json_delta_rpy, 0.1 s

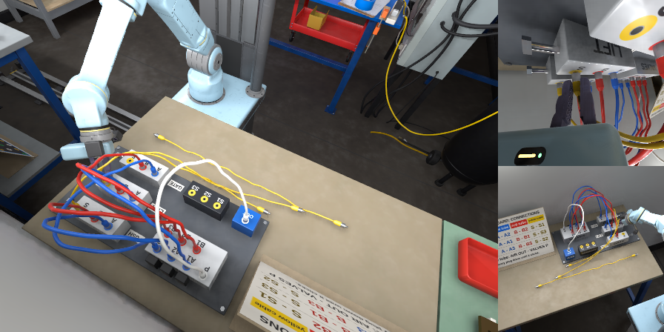R 655 74 84, 50 40 -77, -62 78 -1, 12. Camera 833 500 665, -54 -17 -82, -43 90 9

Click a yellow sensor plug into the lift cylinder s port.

{"arm": {"position": {"x": 0.9, "y": -0.3, "z": -0.7}, "grip": 0.10}}
